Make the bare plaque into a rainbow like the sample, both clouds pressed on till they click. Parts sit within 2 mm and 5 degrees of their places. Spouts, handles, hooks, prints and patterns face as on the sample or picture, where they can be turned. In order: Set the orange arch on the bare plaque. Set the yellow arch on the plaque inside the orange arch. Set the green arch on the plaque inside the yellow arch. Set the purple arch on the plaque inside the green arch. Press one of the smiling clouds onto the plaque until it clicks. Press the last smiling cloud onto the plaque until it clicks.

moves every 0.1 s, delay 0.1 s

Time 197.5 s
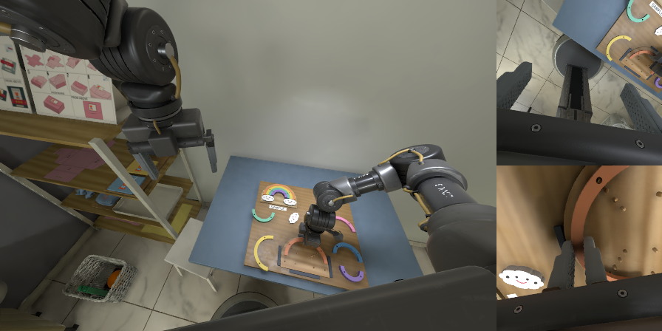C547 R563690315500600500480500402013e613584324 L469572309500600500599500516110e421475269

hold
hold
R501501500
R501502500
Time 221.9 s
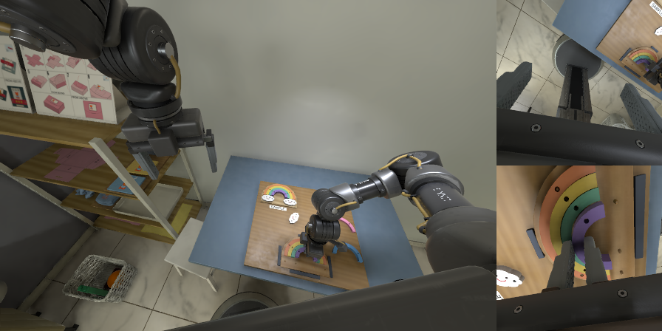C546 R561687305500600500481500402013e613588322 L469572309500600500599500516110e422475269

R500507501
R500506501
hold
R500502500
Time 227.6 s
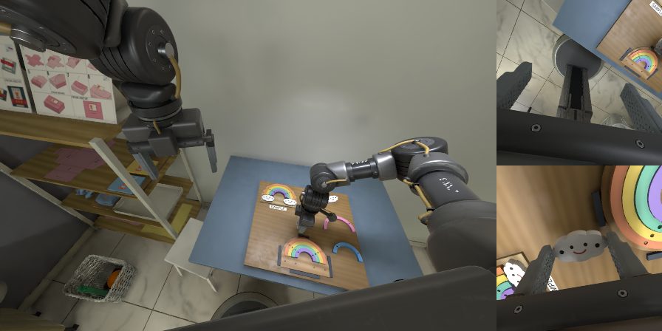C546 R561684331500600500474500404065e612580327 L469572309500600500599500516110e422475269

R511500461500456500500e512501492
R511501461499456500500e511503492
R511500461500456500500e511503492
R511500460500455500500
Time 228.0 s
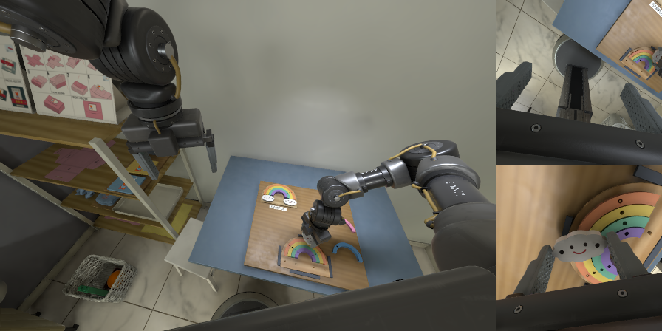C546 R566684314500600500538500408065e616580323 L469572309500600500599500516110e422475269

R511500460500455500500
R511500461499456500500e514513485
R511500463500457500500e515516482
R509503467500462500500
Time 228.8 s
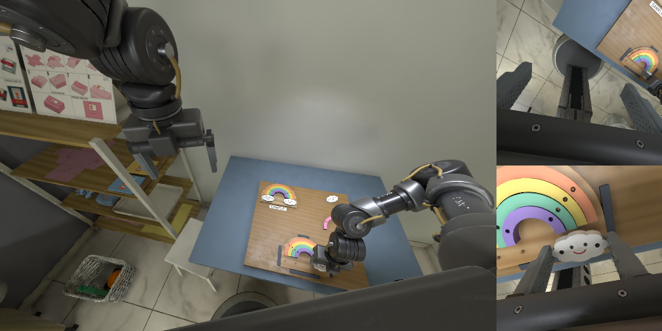C546 R572686290500600500598500478065e624589314 L469572309500600500599500516110e422475269

hold
R500500500
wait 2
R500501500
R500503500
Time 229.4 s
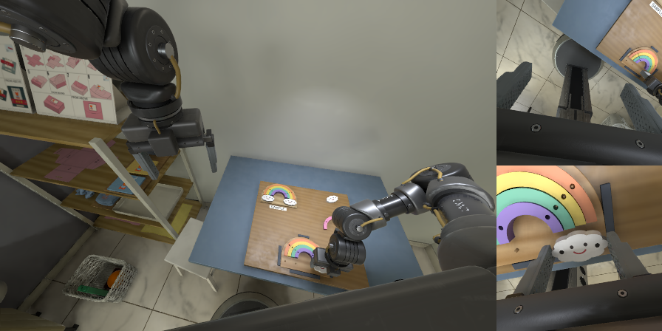C546 R573687289500600500598500480065e625590313 L469572309500600500599500516110e422475269

R500504500
R500505500
R500506500
R500506499
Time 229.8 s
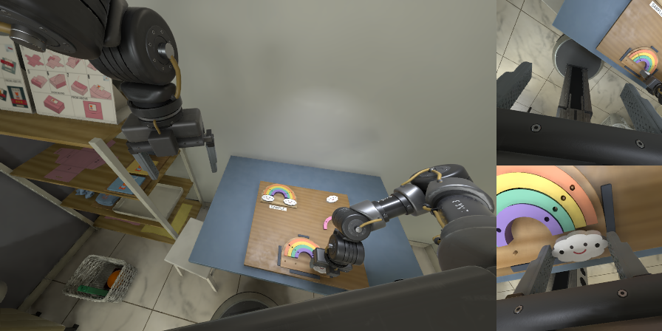C546 R573689289500600500598500480065e625591312 L469572309500600500599500516110e422475269

R500506500
R500506500
R500506500
R500506500
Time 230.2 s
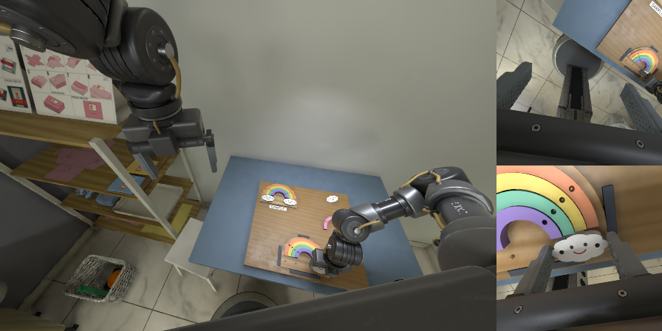C546 R573691290500600500598500480065e625592312 L469572309500600500599500516110e422475269

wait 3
R500501500
hold
R500503500
R500507500
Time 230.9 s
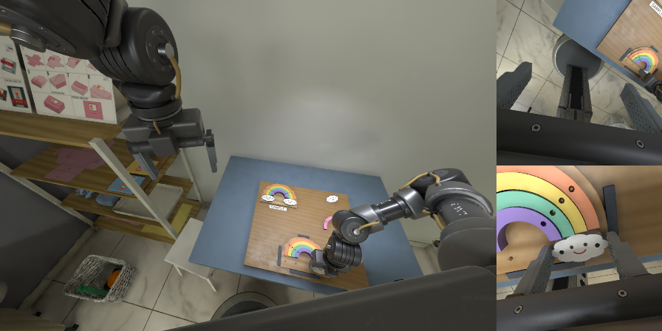C546 R573693290500600500598500480065e625593311 L469572309500600500599500516110e422475269

R500511500
R500513500
R500514500
hold
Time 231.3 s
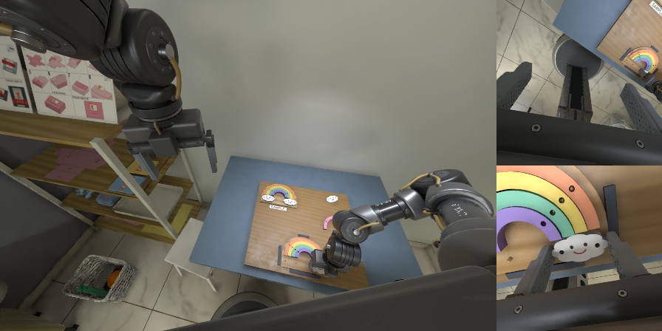C546 R573693290500600500598500480065e626593311 L469572309500600500599500516110e422475270

R500512500
R500508500
R500503500
R500500500
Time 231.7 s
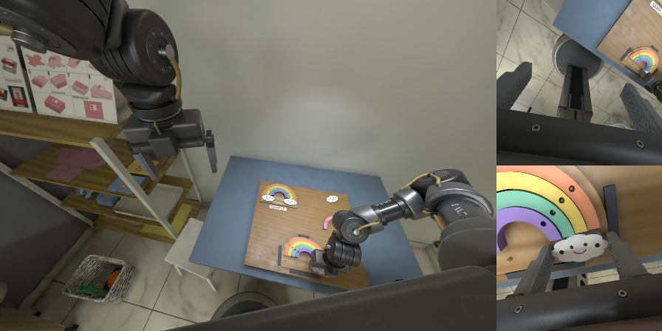C546 R573693290500600500598500480065e626593311 L469572309500600500599500516110e422475270

R500498500
hold
R500498500
hold
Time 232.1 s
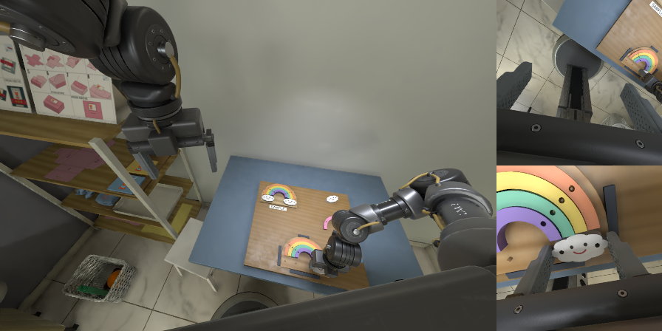C547 R572692289500600500598500480065e625593311 L469571309500600500599500516110e422475269

hold
R500500500
R500502500501500500513
hold
hold
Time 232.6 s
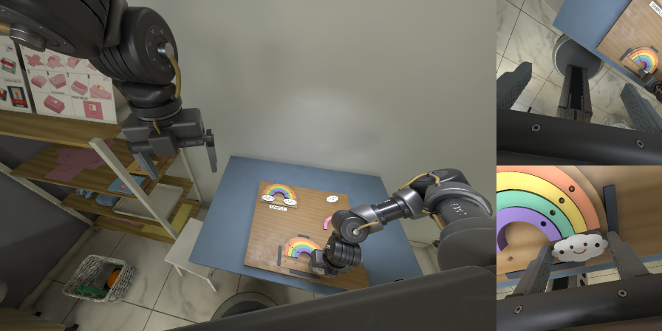C546 R573693289500600500598500480073e625593311 L469572309500600500599500516110e422475269

hold
hold
R500494500
R501487502
R507481515500497500500e508479504
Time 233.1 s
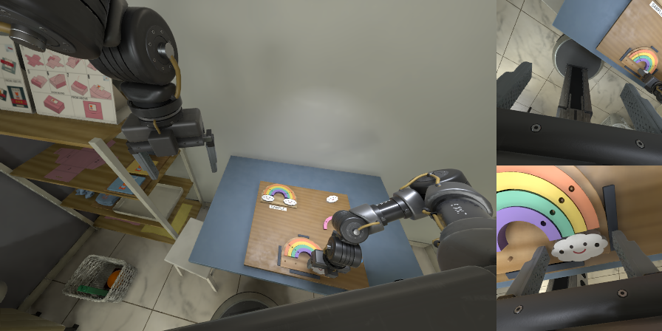C546 R573692290500600500598500480078e625593311 L469572309500600500599500516110e422475269

R514481529500494500500e515470501
R522487543500492500500
R526494551499491500500
R528499555499490500500
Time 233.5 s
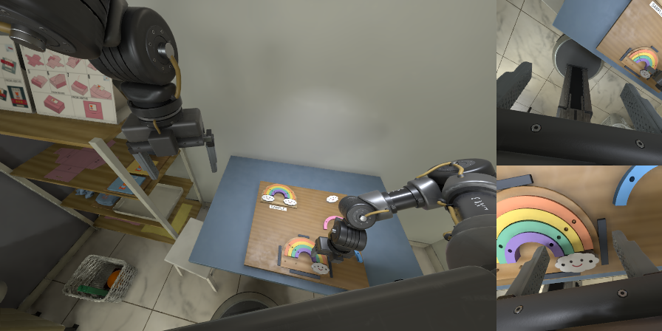C546 R579686301500600500599500488078e630584311 L469572309500600500599500516110e422475269

R528500557500489500500
R528500556500489500500
R528499556501490500500
R528500555500490500500e497490506
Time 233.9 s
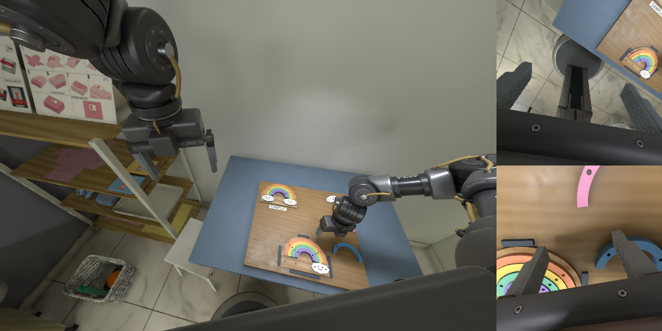C546 R589686322500600499600500502078e635577309 L469572309500600500599500516110e421475269

R528500556501490500500e493491510
R528502555500490500500
R528503556501490500500
R528503556500490500500
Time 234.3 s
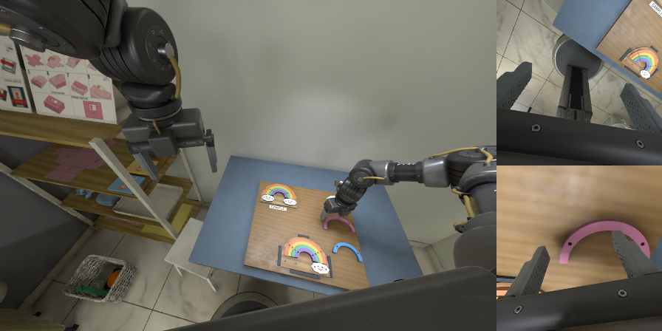C546 R600686343499600499599501515078e633574312 L469572309500600500599500516110e422475269

R526503553501490499500
R524502547501491499500
R520502539501492499500
R514501528
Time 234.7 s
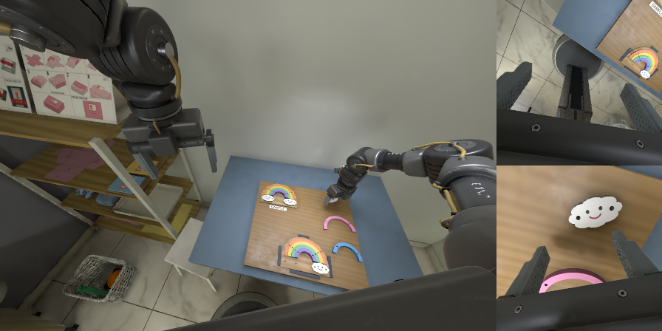C547 R609687362500600500596501527078e625575318 L469572309500600500599500516110e422475269

R509501518500497500500
R505501508
R502500503
hold
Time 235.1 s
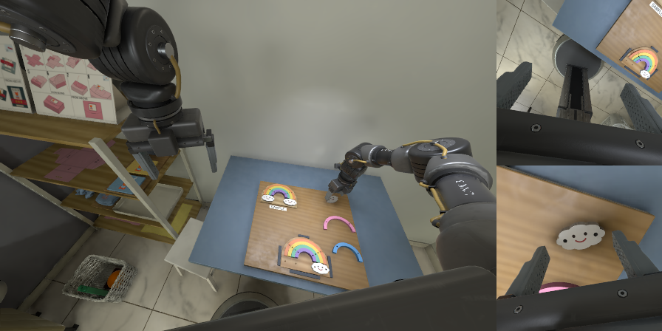C547 R613688369499600500595501531078e619577322 L469572309500600500599500516110e422475269

hold
R500505500
R500510500500499500500
R500515499
R500516500
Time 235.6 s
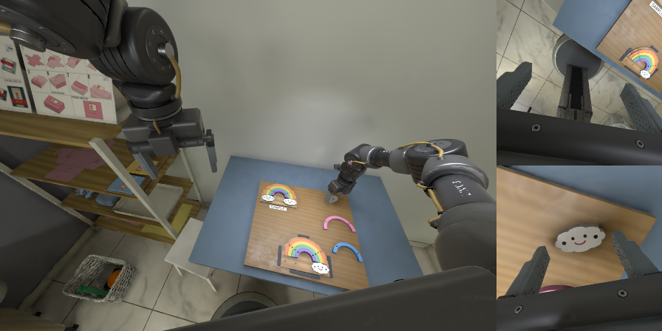C546 R613690369499600500595501531078e619579322 L469572309500600500599500516110e422475269

R500514500
R500509500
hold
hold
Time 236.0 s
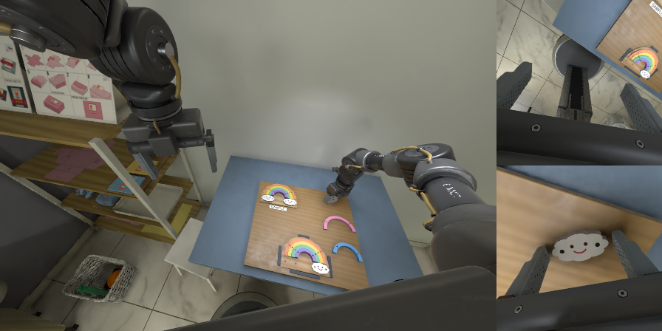C547 R613695369499600500595501531078e616583323 L469572309500600500599500516110e422475269

hold
R500500500500500500474
hold
hold
hold
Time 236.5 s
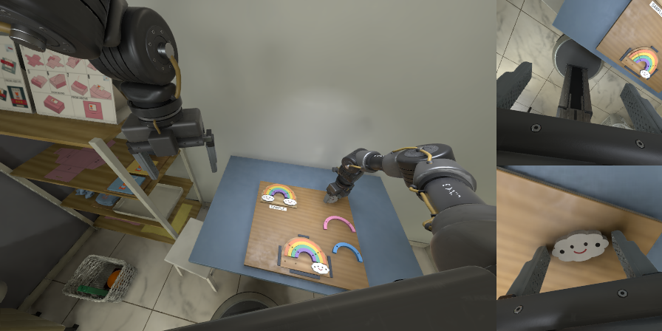C546 R613695369499600500595501531069e616583323 L469572309500600500599500516110e422475269

hold
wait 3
R500493500
R499485499
R492474492500502500500
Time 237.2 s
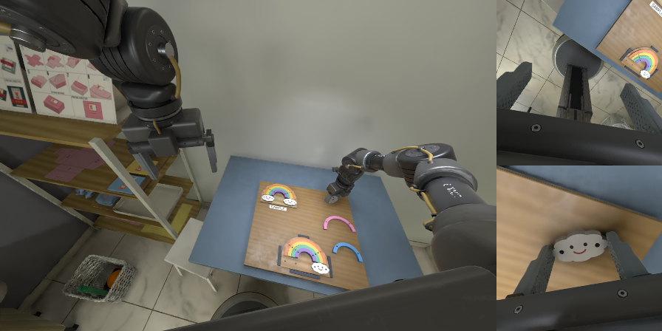C547 R613693369500600500595501531065e616582323 L469572309500600500599500516110e422475269

R483470482500504500500
R472476469500506500500e524478487
R463488458500508500500e518487489
R457497452499509500500e512496491
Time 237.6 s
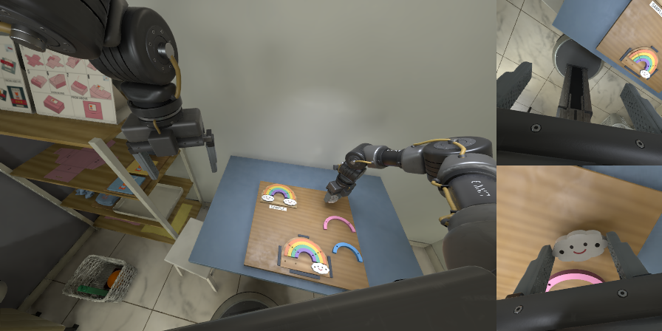C546 R605684361500600500597500526065e624574319 L469572309500600500599500516110e421475269

R455499451499510500500
R456500453499510500500
R456500452500510500500
R455500452500509500500
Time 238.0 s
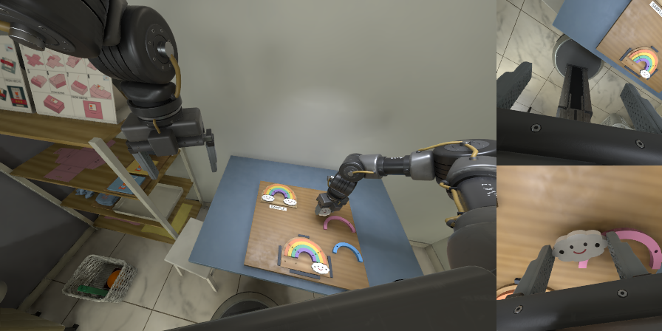C546 R591683345500600500599500515065e627574317 L469571309500600500599500516110e422475269

R455500451500509501500
R455500451499509501500
R456500452499510500500e475514515
R456500453500510500500e467515519
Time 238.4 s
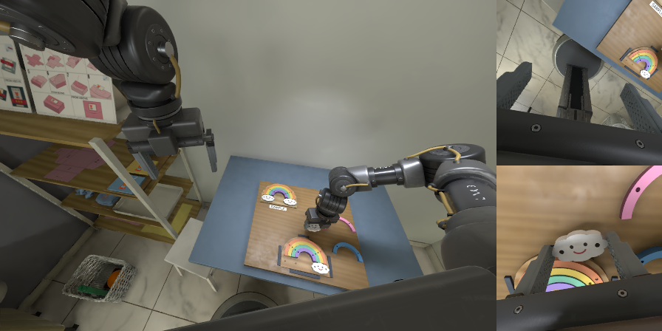C546 R572683325500600500600500501065e624578318 L469571309500600500599500516110e422475269

R456500452500510500500
R456501452500509500500
R458501454499509500500
R462503459499508500500
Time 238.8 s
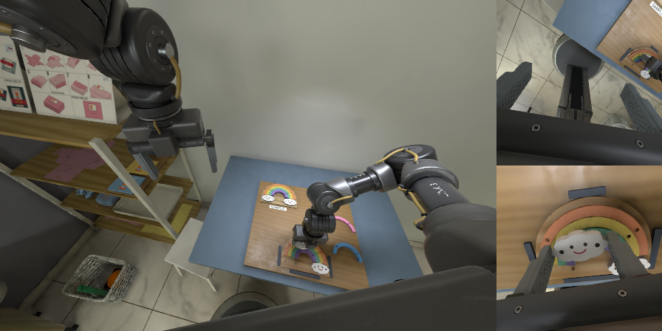C547 R556684307500600500599500489065e610586325 L469572309500600500599500516110e422475269

R470506467500507500500
R480509478500505500500
R490510488
R497507496
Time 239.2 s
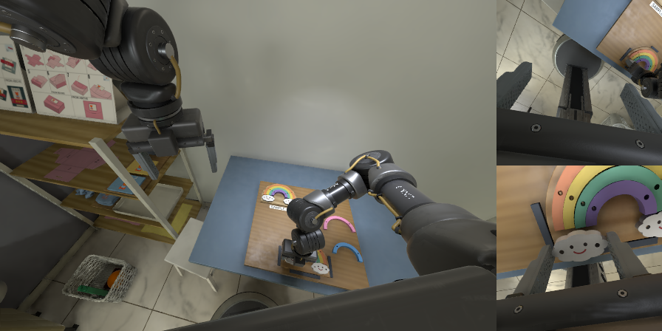C546 R546686296500600500598500481065e593595330 L469572309500600500599500516110e422475269

hold
hold
hold
hold
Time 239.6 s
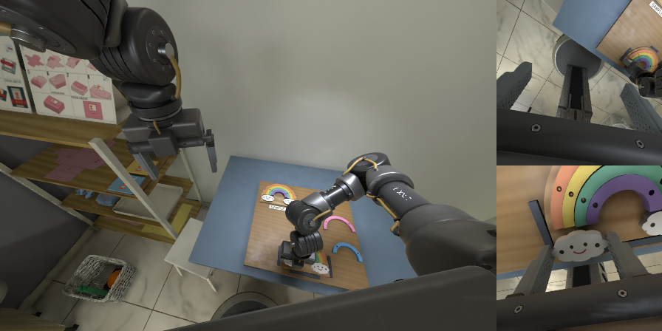C546 R545688295500600500598500481065e591596329 L469572309500600500599500516110e421475269

R499501500
R500502501
R500504500
R501505500
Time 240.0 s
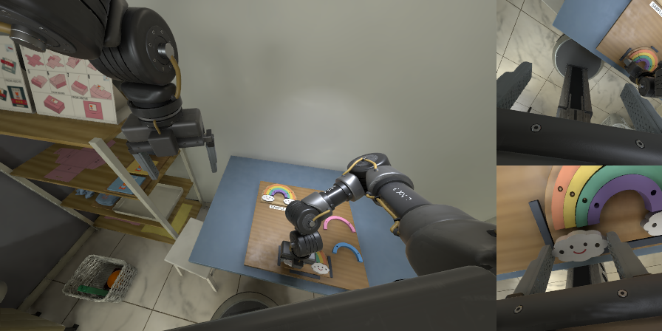C546 R545688295500600500598500481065e592597329 L469572309500600500599500516110e422475269

R500506500
R500506500
R499506500
R500506500
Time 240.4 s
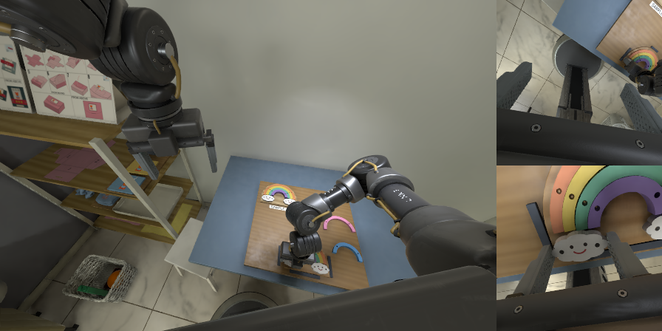C546 R545690295500600500598500481065e592598328 L469572309500600500599500516110e422475269

R500506500
R500505500
R500503500
hold
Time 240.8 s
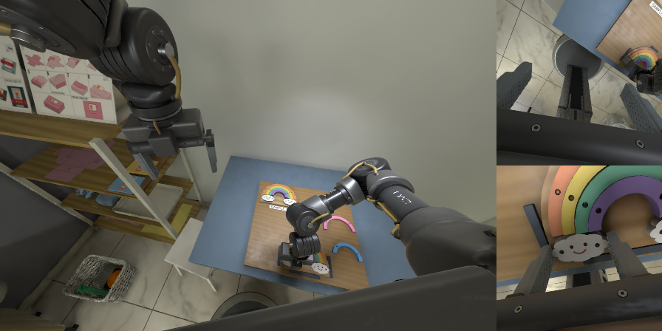C546 R545692295500600500598500481065e593599327 L469572309500600500599500516110e422475269

hold
R500505500
R500509500
R500512500
R500513500
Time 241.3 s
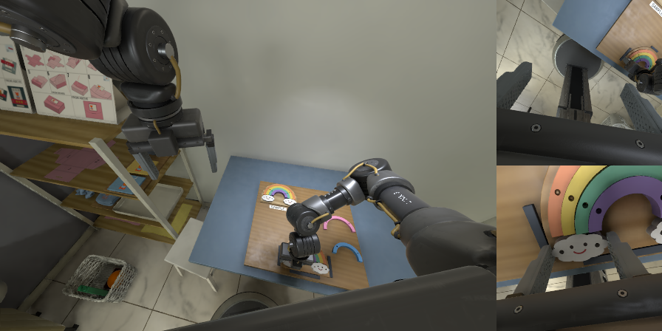C546 R545693295500600500598500481065e593600327 L469572309500600500599500516110e422475270

R500514500
R500513500
R500509500
R500505500
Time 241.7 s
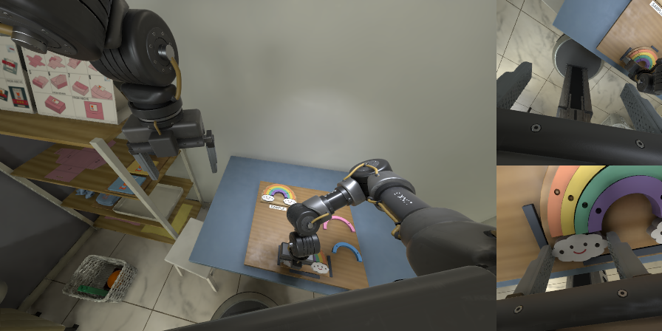C546 R545693296500600500598500481065e594600327 L469572309500600500599500516110e422475270

R500501500
R500498500e496496503
R500497500
hold
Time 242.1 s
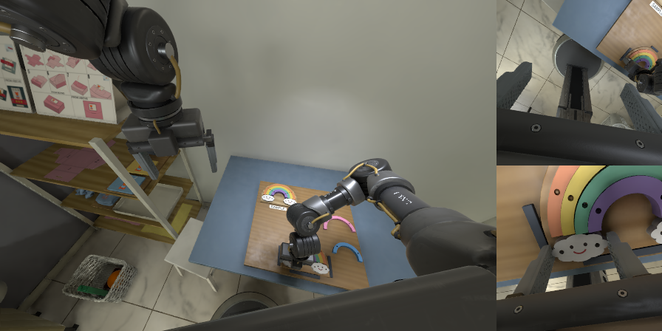C547 R545693295500600500598500481065e593600327 L469572309500600500599500516110e422475269

hold
hold
hold
R500501501
R500503500500501499513
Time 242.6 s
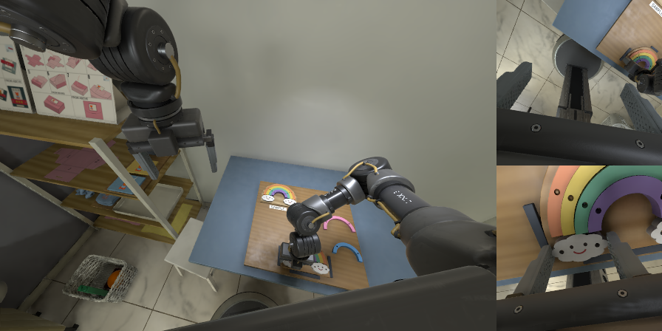C546 R545692295499600500598501481065e593599327 L469572309500600500599500516110e422475269

hold
R500501500
hold
R500499500
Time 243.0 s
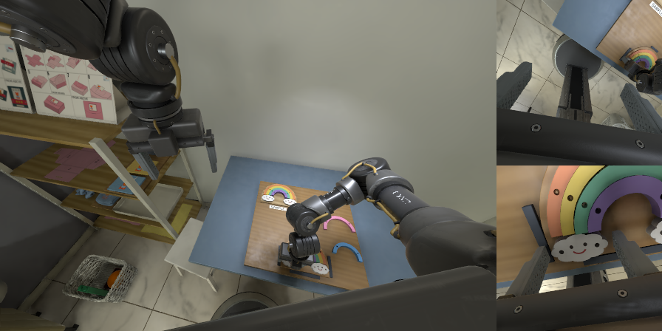C546 R545693295500600500598500480078e592599327 L469572309500600500599500516110e422475269

R500495500
R500487500
R499475501
R499464502
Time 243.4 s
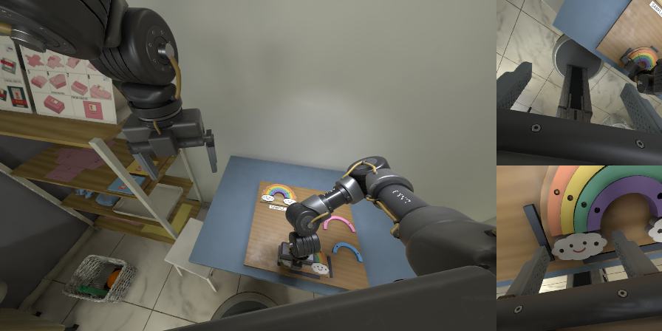C546 R545691295500600500598500480078e592598328 L469572309500600500599500516110e422475269

R498461504
R498464504500500500500e487466517
R498474504e486469514
R499483503e488474511
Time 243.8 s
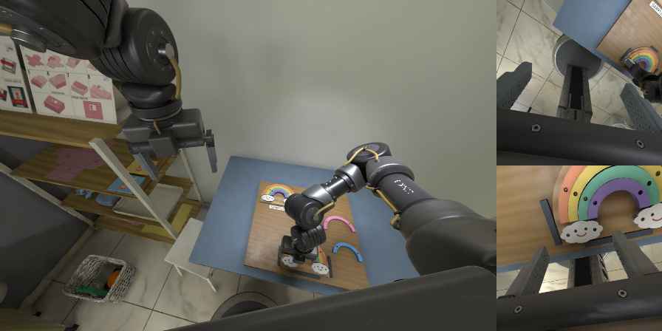C546 R544678296500600500598500480078e589588333 L469572309500600500599500516110e422475269

R500492501
R500497500
hold
hold
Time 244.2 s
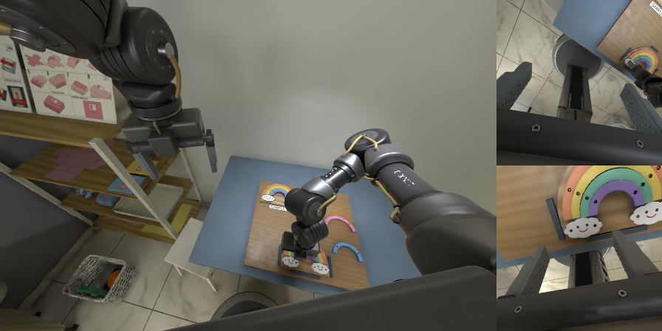C546 R544673297500600500598500480078e586581336 L469572309500600500599500516110e422475269

hold
hold
hold
hold
